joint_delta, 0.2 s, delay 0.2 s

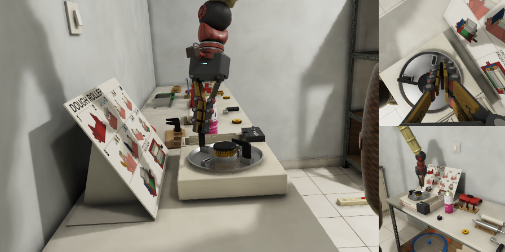R joints -4 22 35 97 44 30 61, 557 136 156, 3 35 -94, 99 -10 0, 5. Torso joints 346. Base. Camera 244 832 371, 43 -86 -27, -90 -43 -7

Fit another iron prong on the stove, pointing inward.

R466474525543622427527495 T499 B500500500
